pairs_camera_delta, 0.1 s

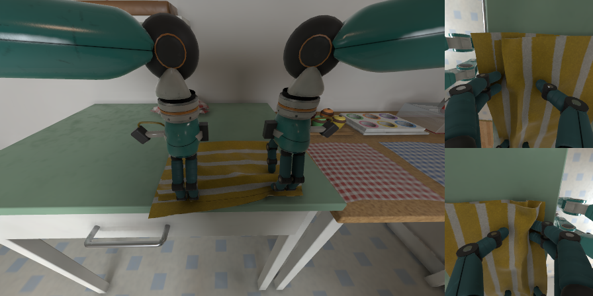R 121 62 333, 0 82 57, 7 57 -82, 33, tips 0 -26 145, 12 25 146, -12 25 146. L -67 68 323, 0 82 57, -5 -57 82, 58, tips 0 37 145, 12 -38 147, -12 -37 147. Base. Head 0 36. Camera 1061, 0 -81 -58

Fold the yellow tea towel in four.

R: position x=+1 y=+3 z=+2 rotation rx=+0.0 ry=+0.1 rz=-0.1 grip=+8 thumb thumb_x=+0 thumb_y=-5 thumb_z=+1 index index_x=+0 index_y=+3 index_z=+1 middle middle_x=+0 middle_y=+3 middle_z=+1 | L: position x=+0 y=-3 z=+8 rotation rx=+0.2 ry=-0.1 rz=+0.0 grip=+2 thumb thumb_x=+0 thumb_y=+0 thumb_z=+0 index index_x=+0 index_y=-1 index_z=+0 middle middle_x=+0 middle_y=-2 middle_z=+1 | base forward=+0 left=+0 turn_left=+0.0
